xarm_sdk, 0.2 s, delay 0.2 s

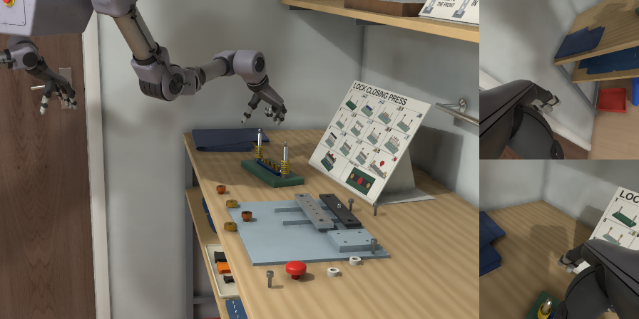R 673 -188 154, 5 33 -94, 92 -39 -8, 96, tips 15 -12 123, 26 105 124, 5 105 125, -11 40 66, -27 37 59. L 320 340 175, 0 0 -100, -100 0 0, 96, tips 15 12 123, 26 -105 124, 5 -106 125, -16 -106 122, -40 -102 103. Base. Camera -966 -1361 589, 76 59 -27, 61 -79 1
right.set_servo_cartesian([673.2, -187.5, 153.5, -175.0, -18.8, 65.7])
right.set_gripper_position(850)
right.move_thumb(15.3, -11.8, 123.0)
right.move_index(25.9, 105.2, 124.5)
right.move_middle(5.0, 105.0, 124.8)
right.move_ring(-11.3, 40.2, 65.6)
right.move_little(-27.0, 37.5, 59.4)
left.set_servo_cartesian([320.1, 339.9, 174.7, -179.9, 0.1, -90.0])
left.set_gripper_position(850)
left.move_thumb(15.0, 12.0, 123.1)
left.move_index(25.9, -105.4, 124.4)
left.move_middle(5.0, -106.2, 125.3)
left.move_ring(-16.1, -106.4, 121.7)
left.move_little(-39.7, -102.0, 103.2)
base.move(0.0, 0.0, 0.0)

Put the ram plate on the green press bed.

right.set_servo_cartesian([660.4, -204.0, 153.4, -175.4, -17.8, 65.0])
right.set_gripper_position(840)
right.move_thumb(15.3, -5.0, 124.0)
right.move_index(25.4, 100.8, 125.5)
right.move_middle(5.0, 102.0, 124.8)
right.move_ring(-11.5, 40.1, 65.7)
right.move_little(-27.2, 37.4, 59.5)
